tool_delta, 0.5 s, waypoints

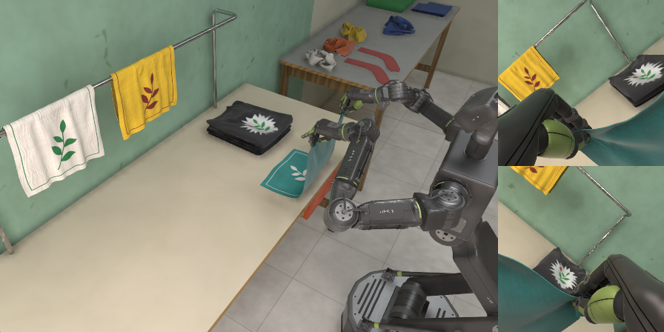R 409 874 1428, -38 91 20, -81 -42 41, 0, tips 14 46 123, 22 52 126, 5 50 127, -12 47 122, -28 49 109. L 272 873 1221, -33 90 27, 71 43 -56, 0, tips 15 -45 123, 22 -52 126, 5 -48 126, -12 -47 121, -28 -88 110. Base. Camera 1968, 2 63 77, 100 -3 0

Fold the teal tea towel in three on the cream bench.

R499499501501500500500t505533481i497476488m500487493l500501500 L501500500500500500500t505466480i497524488m500512493r500499500l500499500 B500500500
